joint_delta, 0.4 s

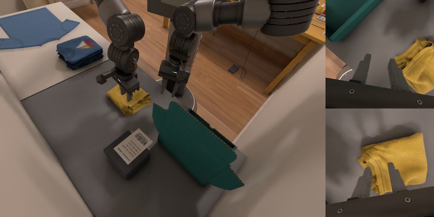R joints 101 3 -118 83 -67 14 15, 550 -77 83, -2 -5 -100, -43 -90 6, 32. L joints 103 11 -111 117 -70 -12 25, 486 81 116, 27 -4 -96, 18 -98 9, 35. Torso joints 699. Base. Camera 916 169 625, -56 -13 -82, -36 93 10

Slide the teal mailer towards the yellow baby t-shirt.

R505551508611503433553503 L544548469527495551623503 T499 B500500500
